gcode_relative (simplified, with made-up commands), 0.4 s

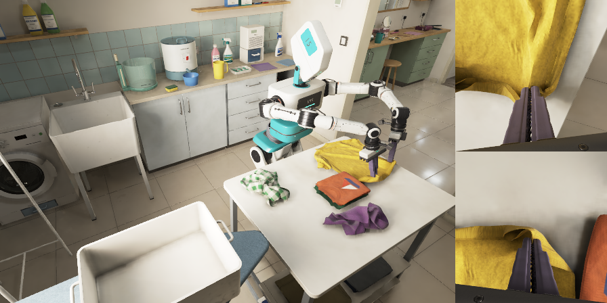R 612 -1 56, 23 18 -96, -13 -97 -21, 3. L 601 177 64, 18 -13 -98, -26 95 -17, 3. Base. Camera 1045 -1205 952, -68 46 -57, 58 82 -3

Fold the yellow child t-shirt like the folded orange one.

T1 G91 G1 X-0.1 Y8.5 Z-2.0 A3.8 B3.2 C-11.7 S5.0
T2 G91 G1 X1.3 Y-10.6 Z-1.5 A-3.5 B2.3 C12.1 S0.0
